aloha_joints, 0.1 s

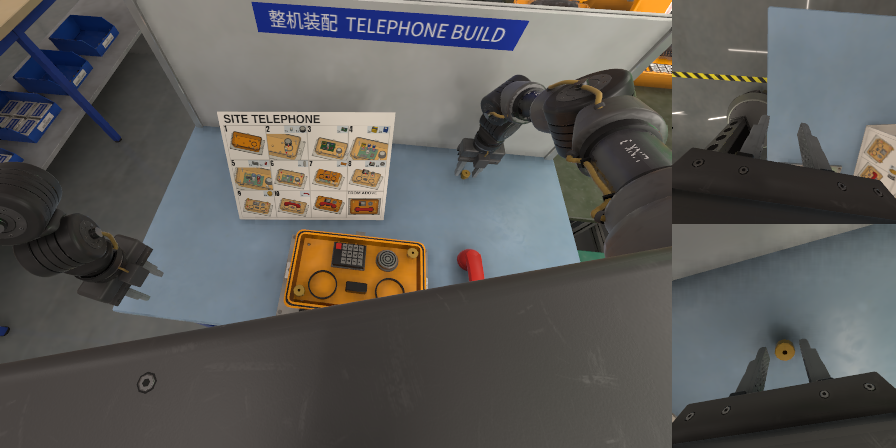R joints 71 32 -125 37 -46 23 -55, 580 -499 828, 1 0 -100, -28 -96 0, 43. L joints 91 54 -124 134 -65 -22 -131, 330 341 972, 0 0 -100, 90 -44 0, 40. Torso joints 884. Base. Camera 112 -11 1559, 44 -8 -90, -17 -99 0
[1.588, 0.950, -2.162, 2.344, -1.127, -0.379, -2.295, 0.37, 1.237, 0.564, -2.186, 0.640, -0.807, 0.398, -0.953, 0.39, 0.884, 0.000, 0.000, 0.000]

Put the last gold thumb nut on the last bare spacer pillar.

[1.587, 0.950, -2.162, 2.343, -1.127, -0.379, -2.295, 0.37, 1.228, 0.557, -2.190, 0.622, -0.800, 0.407, -0.954, 0.39, 0.884, 0.000, 0.000, 0.000]
